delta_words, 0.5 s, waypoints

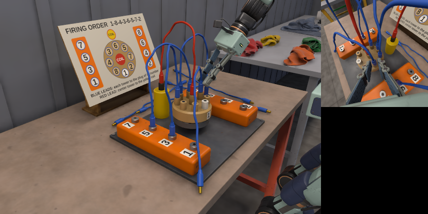R 155 330 879, -57 78 -25, -47 -6 88, 23. Base. Camera 1311, 0 45 89, 100 0 0

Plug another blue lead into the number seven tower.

R up 6 tipaway 0 close 23 B500500500
